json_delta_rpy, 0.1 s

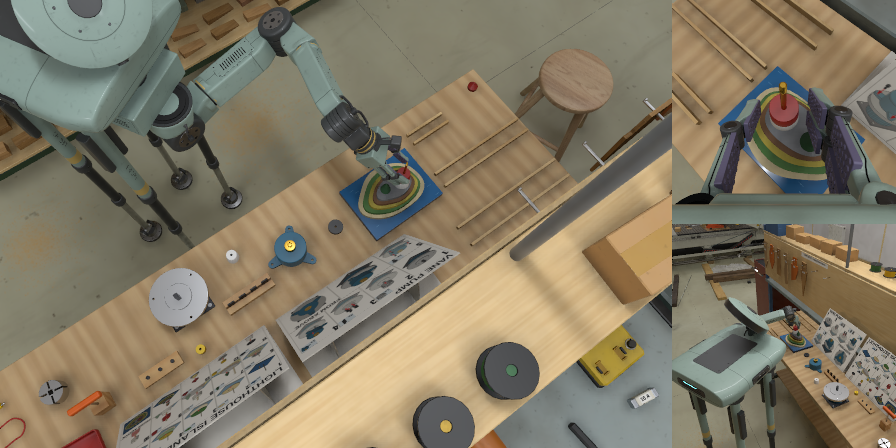R 807 128 156, 63 15 -76, 23 -97 -1, 50. Base. Camera 880 -466 1412, -12 29 -95, 91 41 1

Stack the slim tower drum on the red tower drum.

{"arm": {"position": {"x": -12.8, "y": -3.0, "z": 1.1}}}
